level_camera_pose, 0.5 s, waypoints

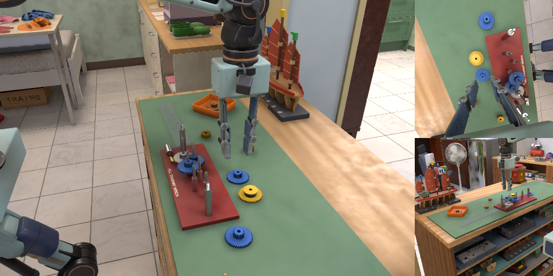R 53 371 591, -1 100 0, -96 -1 -26, 34. Base. Camera 465, -1 51 86, 100 2 0
R513593398499600500404499474034 B500500500

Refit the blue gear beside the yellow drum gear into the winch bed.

R514606398500600500404500474034
